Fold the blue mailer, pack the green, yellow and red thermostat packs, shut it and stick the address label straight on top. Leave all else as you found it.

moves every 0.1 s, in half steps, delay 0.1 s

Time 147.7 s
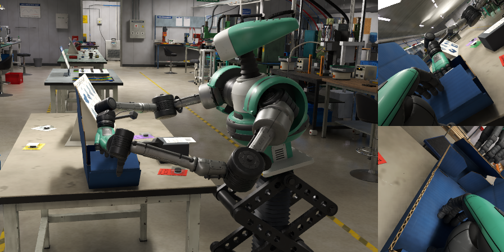C512 R435620640497600499524499403052t515514624i521581625m504580625r487581621l472583609e476581730 L448601590485584552523554419058t516490624i521416625m504417625r488416622l473415609e538591547

L475512569493498500500
L479522554485494506500
L483530534479488515500
L487532516479486522500
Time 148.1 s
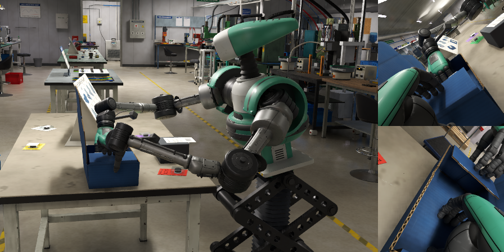C512 R435620640497600498524499403052t515514624i521581625m504580625r487581621l472583609e476581730 L444603602481587545524549416058t516490624i521417625m504417625r488416622l473415609e535593550

L491532504482484527500
L492528496486484529500
Rt501496501 L491528491487484531500i500501500
L490526490489484532500
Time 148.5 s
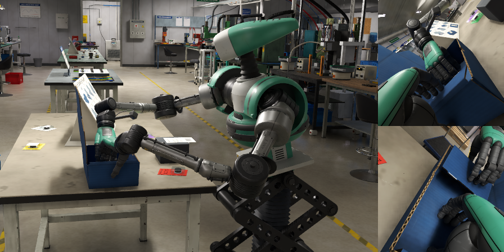C512 R435620640497600498524499403052t515514624i521581625m504580625r487581621l472583609e476581730 L443608603459586531525543413058t516490624i521416625m504417625r488416622l473415609e542596548

L490526490489484532500i500502500e547510487
L491524491489484532500
Rt500495501 L493524493487484531500i500503500
Ri500511501 L493520493490486527500
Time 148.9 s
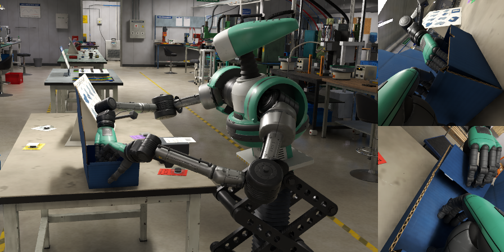C512 R435620640496600499524500403052t515514624i521580625m504580625r487581621l472583609e476581730 L441612601437576518525542413058t516490624i521416625m504417625r488416622l473415609e552599546

L493516493492490523500
L493512493495494513500
Rt501495500
Li500504500
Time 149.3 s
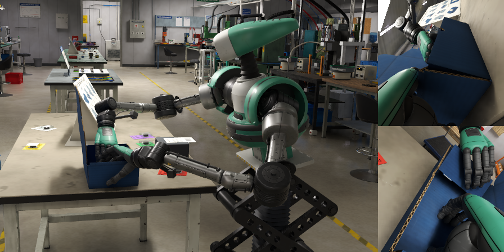C512 R435620640496600499525500403051t515514625i520580626m504580625r487581621l472583609e476581730 L440614600426567510525541412058t516490624i521416625m504417625r488416622l473415609e557600545

Ri501511500
Rt501494500 Lt501492500i500499500m500507500r500507500l499505500
Lt502478501m499509502r499510501l499506500
Ri502512500 Lt502473498m500515496r498516497l500506500
